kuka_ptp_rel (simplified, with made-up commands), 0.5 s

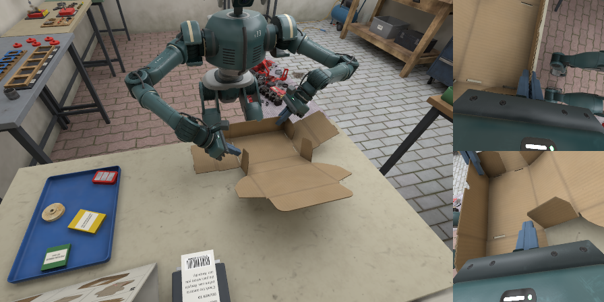R joints 80 45 -84 77 -51 64 -70, 548 -138 50, 1 76 -65, 100 -1 0, 0. L joints 70 46 -68 111 -83 71 -30, 426 72 52, 0 -57 -82, -100 0 0, 3. Torso joints 252. Base. Camera 1047 -303 618, -66 17 -73, 24 97 1

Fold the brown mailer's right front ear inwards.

R: PTP_REL {A1 -3.24, A2 16.92, A3 2.07, A4 13.77, A5 1.59, A6 1.67, A7 -3.12}
L: PTP_REL {A1 -0.03, A2 0.01, A3 0.00, A4 -0.06, A5 0.03, A6 -0.01, A7 -0.08}
L: GRIP(0.0)
